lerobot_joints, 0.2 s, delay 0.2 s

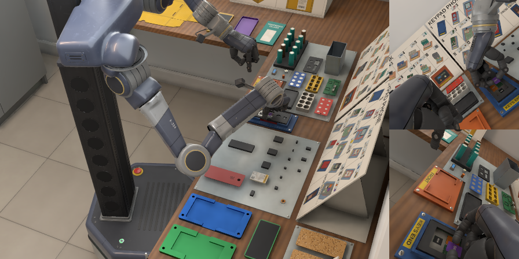R joints 29 47 -64 86 66 -76 -24, 476 -15 786, -12 6 -99, 39 92 1, 3, tips 18 33 107, 18 58 108, 6 44 67, -10 42 59, -22 41 53. L joints 71 70 -103 136 26 -55 51, 409 116 876, 28 -14 -95, -85 42 -32, 0, tips 21 -44 81, 17 -48 125, 6 -44 74, -10 -40 66, -22 -38 59. Torso joints 480. Base. Camera 439 -1351 1992, -11 72 -69, 99 10 -6
{"right_j1.pos": 28.9, "right_j2.pos": 47.4, "right_j3.pos": -63.6, "right_j4.pos": 86.1, "right_j5.pos": 66.4, "right_j6.pos": -75.5, "right_j7.pos": -24.5, "right_grip.pos": 3, "right_thumb_x.pos": 17.9, "right_thumb_y.pos": 32.8, "right_thumb_z.pos": 106.8, "right_index_x.pos": 18.5, "right_index_y.pos": 58.3, "right_index_z.pos": 108.0, "right_middle_x.pos": 6.5, "right_middle_y.pos": 43.6, "right_middle_z.pos": 66.6, "right_ring_x.pos": -10.4, "right_ring_y.pos": 41.9, "right_ring_z.pos": 59.1, "right_little_x.pos": -21.7, "right_little_y.pos": 41.1, "right_little_z.pos": 53.3, "left_j1.pos": 71.2, "left_j2.pos": 69.8, "left_j3.pos": -103.4, "left_j4.pos": 135.7, "left_j5.pos": 26.3, "left_j6.pos": -54.7, "left_j7.pos": 51.1, "left_grip.pos": 0, "left_thumb_x.pos": 21.1, "left_thumb_y.pos": -44.4, "left_thumb_z.pos": 80.6, "left_index_x.pos": 17.1, "left_index_y.pos": -48.2, "left_index_z.pos": 124.7, "left_middle_x.pos": 6.2, "left_middle_y.pos": -43.5, "left_middle_z.pos": 74.4, "left_ring_x.pos": -9.9, "left_ring_y.pos": -40.1, "left_ring_z.pos": 66.0, "left_little_x.pos": -22.4, "left_little_y.pos": -38.4, "left_little_z.pos": 59.4, "t1.pos": 479.9, "forward.pos": 0.0, "left.pos": 0.0, "turn_left.pos": 0.0}

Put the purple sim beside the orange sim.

{"right_j1.pos": 28.8, "right_j2.pos": 47.2, "right_j3.pos": -63.5, "right_j4.pos": 84.9, "right_j5.pos": 66.9, "right_j6.pos": -75.5, "right_j7.pos": -25.7, "right_grip.pos": 1, "right_thumb_x.pos": 17.8, "right_thumb_y.pos": 36.5, "right_thumb_z.pos": 105.2, "right_index_x.pos": 19.2, "right_index_y.pos": 54.4, "right_index_z.pos": 105.8, "right_middle_x.pos": 6.4, "right_middle_y.pos": 43.6, "right_middle_z.pos": 67.0, "right_ring_x.pos": -10.6, "right_ring_y.pos": 42.1, "right_ring_z.pos": 59.0, "right_little_x.pos": -21.3, "right_little_y.pos": 41.1, "right_little_z.pos": 53.1, "left_j1.pos": 71.2, "left_j2.pos": 69.8, "left_j3.pos": -103.4, "left_j4.pos": 135.7, "left_j5.pos": 26.3, "left_j6.pos": -54.7, "left_j7.pos": 51.1, "left_grip.pos": 0, "left_thumb_x.pos": 21.1, "left_thumb_y.pos": -44.5, "left_thumb_z.pos": 80.7, "left_index_x.pos": 16.5, "left_index_y.pos": -48.0, "left_index_z.pos": 124.6, "left_middle_x.pos": 6.0, "left_middle_y.pos": -43.4, "left_middle_z.pos": 74.4, "left_ring_x.pos": -9.9, "left_ring_y.pos": -40.2, "left_ring_z.pos": 66.6, "left_little_x.pos": -22.4, "left_little_y.pos": -38.4, "left_little_z.pos": 59.4, "t1.pos": 479.9, "forward.pos": 0.0, "left.pos": 0.0, "turn_left.pos": 0.0}
